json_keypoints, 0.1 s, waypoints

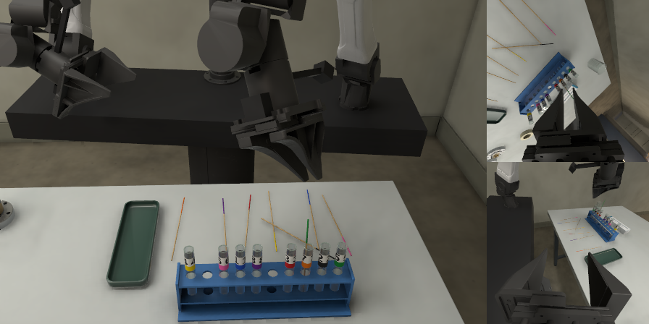R 247 -150 179, 29 87 -39, 95 -30 4, 75. L 475 173 174, 47 29 -83, 36 80 48, 18. Camera 964 113 537, -81 -5 -58, -7 100 1
{"right": {"points": [212.3, -255.0, 226.5, 202.3, -136.1, 177.3, 292.7, -164.8, 181.3]}, "left": {"points": [418.7, 138.6, 273.9, 482.1, 188.3, 183.0, 468.4, 158.3, 164.9]}}

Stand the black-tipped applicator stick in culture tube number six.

{"right": {"points": [212.4, -254.9, 226.5, 202.3, -136.0, 177.3, 292.8, -164.7, 181.2]}, "left": {"points": [419.0, 154.4, 268.2, 471.1, 199.7, 168.2, 466.4, 164.3, 156.8]}}
